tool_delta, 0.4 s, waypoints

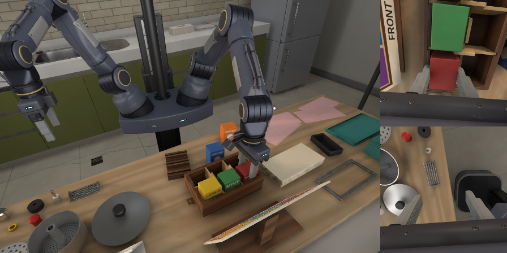R -449 347 509, 0 100 0, -34 1 94, 76. L 148 513 460, -1 100 0, -43 0 90, 44. Base. Camera 599, -4 58 81, 100 7 0

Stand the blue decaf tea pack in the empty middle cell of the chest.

R500500500500500500499 L500500493500500500515 B500500500
